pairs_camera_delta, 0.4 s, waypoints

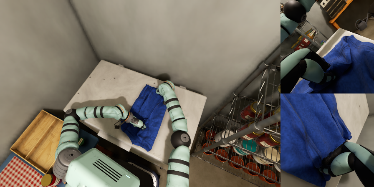R 165 11 1021, 53 32 79, -74 -29 61, 0, tips 13 31 105, 19 41 105, 4 38 105. L 14 220 921, 34 53 78, -87 -13 47, 0, tips 13 -29 105, 17 -42 105, 7 -42 107. Base. Camera 966, -8 -47 -88

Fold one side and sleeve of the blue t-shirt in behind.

R: position x=-5 y=-1 z=+4 rotation rx=-0.6 ry=+1.1 rz=-1.1 thumb thumb_x=+2 thumb_y=+22 thumb_z=-9 index index_x=-3 index_y=-13 index_z=-6 middle middle_x=+0 middle_y=-6 middle_z=-4 | L: position x=-12 y=-2 z=+7 rotation rx=-0.4 ry=+0.6 rz=-0.2 grip=-1 thumb thumb_x=+2 thumb_y=-22 thumb_z=-9 index index_x=-1 index_y=+12 index_z=-6 middle middle_x=-3 middle_y=+10 middle_z=-5 | base forward=+0 left=+0 turn_left=+0.0
